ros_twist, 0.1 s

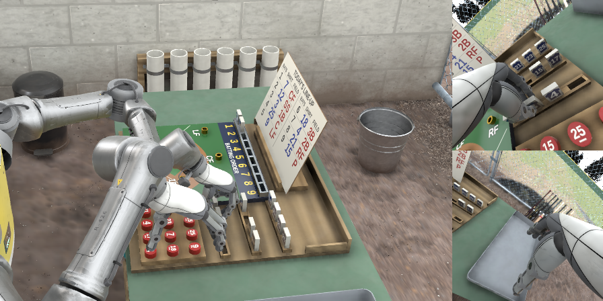R 495 -302 1189, 0 0 -100, 100 0 0, 104, tips 9 -10 133, 25 112 135, 7 113 135, -11 113 131. L 642 93 907, 0 0 -100, -100 0 0, 15, tips 16 -35 134, 26 -65 136, 7 -66 135, -11 -43 71. Base. Camera 363 -1216 2039, 18 80 -57, 98 -18 5

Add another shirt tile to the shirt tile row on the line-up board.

right_twist: {linear: {x: 0.000, y: 0.000, z: 0.000}, angular: {x: 0.00, y: 0.00, z: 0.00}}
right_gripper: {position: 0.104}
right_thumb: {thumb_x: 0.000, thumb_y: 0.000, thumb_z: 0.000}
right_index: {index_x: 0.000, index_y: 0.000, index_z: 0.000}
right_middle: {middle_x: 0.000, middle_y: 0.000, middle_z: 0.000}
right_ring: {ring_x: 0.000, ring_y: 0.000, ring_z: 0.000}
left_twist: {linear: {x: -0.005, y: 0.000, z: -0.010}, angular: {x: 0.00, y: 0.00, z: 0.00}}
left_gripper: {position: 0.007}
left_thumb: {thumb_x: 0.006, thumb_y: -0.023, thumb_z: -0.003}
left_index: {index_x: 0.000, index_y: 0.024, index_z: 0.000}
left_middle: {middle_x: 0.000, middle_y: 0.028, middle_z: 0.001}
left_ring: {ring_x: 0.000, ring_y: 0.000, ring_z: 0.000}
cmd_vel: {linear: {x: 0.000, y: 0.000}, angular: {z: 0.00}}
